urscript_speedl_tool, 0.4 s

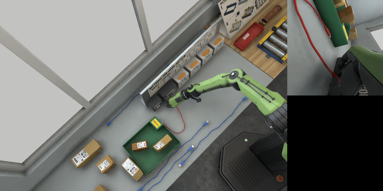R -62 1591 518, -43 83 36, -73 -9 -68, 1, tips 18 34 107, 19 57 108, 7 45 63, -10 42 57. Base. Camera 1621, -14 93 33, 99 15 0

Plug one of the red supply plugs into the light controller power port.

speedl(in_tool([-0.004, 0.000, 0.004, -0.10, 0.06, 0.06]), a=5)
rq_move(254)
set_thumb([0.000, 0.000, 0.000])
set_index([0.000, 0.000, 0.000])
set_middle([0.000, 0.000, 0.000])
set_ring([0.000, 0.000, 0.000])
set_base([0.000, 0.000, 0.000])
